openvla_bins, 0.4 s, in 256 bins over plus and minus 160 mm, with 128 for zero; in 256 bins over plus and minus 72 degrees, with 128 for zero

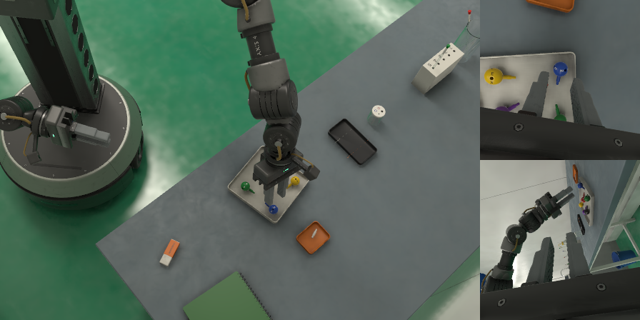R -305 -46 1208, 96 28 5, -16 39 91, 18. L 83 84 1270, -3 71 71, -77 44 -46, 30. Camera 1246, 7 -41 -91

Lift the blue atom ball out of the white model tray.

128 128 128 128 128 128 42 127 140 140 128 128 128 62
